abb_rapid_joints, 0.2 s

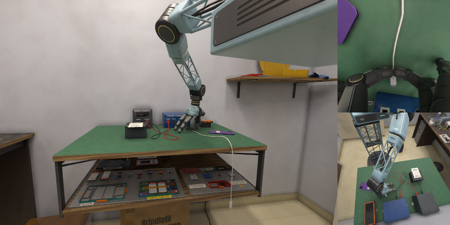R joints -22 84 -53 83 -92 -55 26, 815 -119 825, 11 8 -99, -5 100 7, 0, tips 0 -13 158, 30 111 167, 0 7 161, -30 108 169. Torso joints 695. Camera -81 423 1076, 92 -38 -12, -38 -92 1
MoveAbsJ [-21.6,84.3,-53.4,83.3,-92.5,-55.3,26.0], vmax, fine, tool0;
g_MoveTo 0.0;
Set_thumb [0.0,-12.7,157.7];
Set_index [30.3,110.8,167.3];
Set_middle [0.0,7.0,160.6];
Set_ring [-30.3,108.1,169.0];
Set_torso [695.0];

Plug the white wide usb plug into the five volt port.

MoveAbsJ [-21.8,83.6,-53.7,83.8,-92.9,-55.6,26.3], vmax, fine, tool0;
Set_thumb [0.0,-6.9,155.2];
Set_index [30.3,102.7,172.4];
Set_middle [0.0,-3.3,154.5];
Set_ring [-30.3,100.1,174.1];
